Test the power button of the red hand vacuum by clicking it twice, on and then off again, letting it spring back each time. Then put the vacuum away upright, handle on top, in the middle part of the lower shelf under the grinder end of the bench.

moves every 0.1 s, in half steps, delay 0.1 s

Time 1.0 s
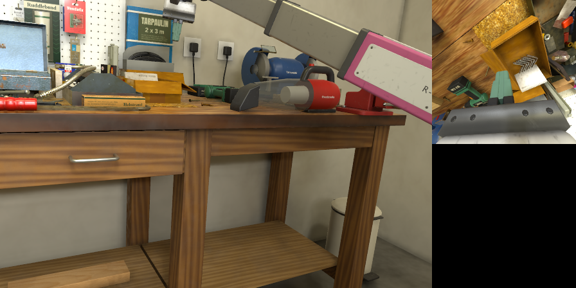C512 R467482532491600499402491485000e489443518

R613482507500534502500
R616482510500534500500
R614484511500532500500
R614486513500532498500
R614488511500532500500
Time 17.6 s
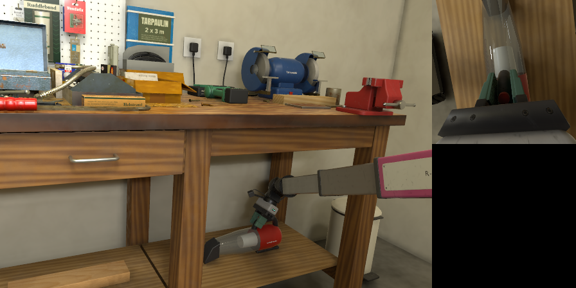C512 R553664608453584474452500588025e583614598

hold
hold
hold
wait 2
R500498500502502500540
R500498498502502500540
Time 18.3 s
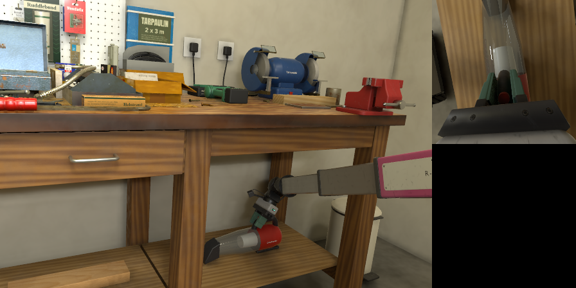C512 R553664608453584473452501588025e583613598

R500498498500500500540
R500500500498500500515
hold
R500500500500500500500
R500492500
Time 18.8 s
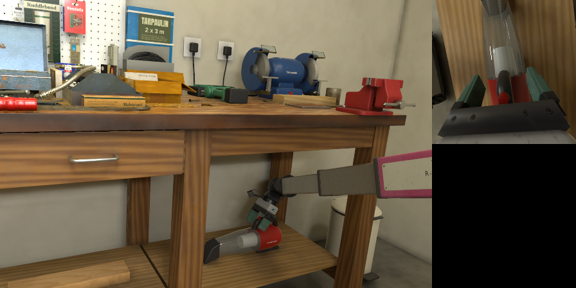C512 R553664607453584474453501588080e583613598

R501470498505500503500
R503444495509500504500
R508420484516500506500
R515414468518500508500
R528430437516500508500
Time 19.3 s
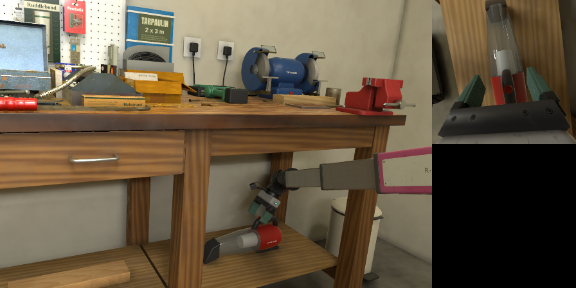C512 R554654606451585479453494588080e585605594

R537454417512500505500
R542472403507500504500
R543482401
R545486400502500501500
R545488400
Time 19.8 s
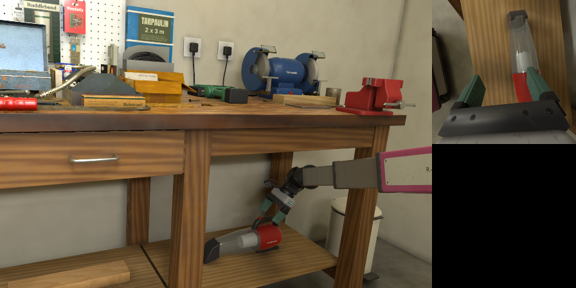C512 R564643584447584487453484587080e595594570

R545486400
R544486403
R541488409
R536490419
R531490433
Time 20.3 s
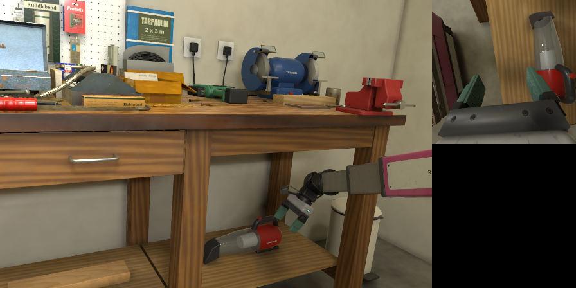C512 R575640560447584488453483587080e606590545

R522492449
R514496474
R504498493
hold
hold
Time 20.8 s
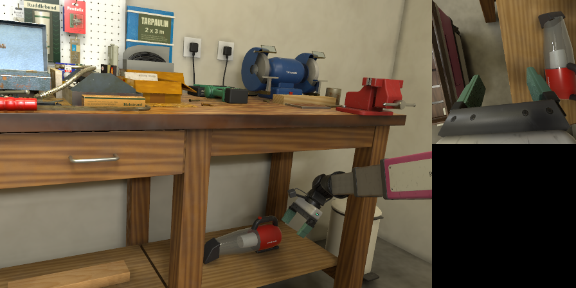C512 R579639551447584488453483587080e611589535

hold
hold
hold
hold
hold
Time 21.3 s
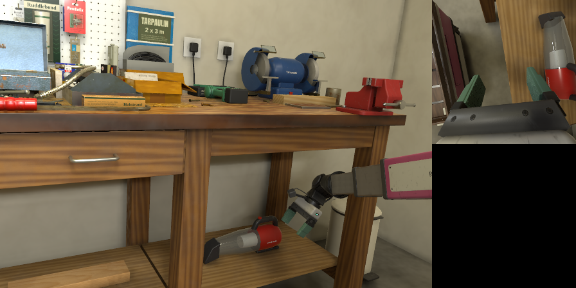C512 R579639551447584487453483587080e611589535

hold
hold
hold
hold
hold
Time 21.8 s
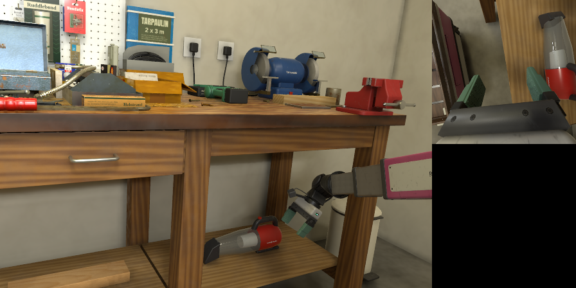C512 R579639551447584487453483587080e611589535

done
